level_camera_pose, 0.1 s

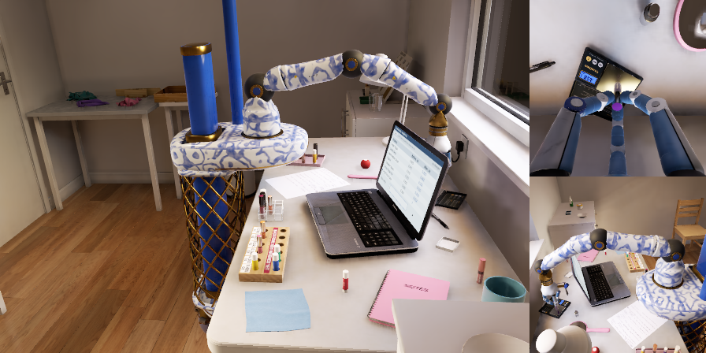R 570 613 1468, 0 100 -1, 61 1 79, 12, tips 0 -14 147, 11 6 147, -13 7 147. Base. Camera 695, -2 37 93, 100 5 0
R643653617500600499561501579012t500500500i500500500m500500500 B500500500

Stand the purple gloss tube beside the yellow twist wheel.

R643653617500600499561501579000t500511494i484491490m516491490
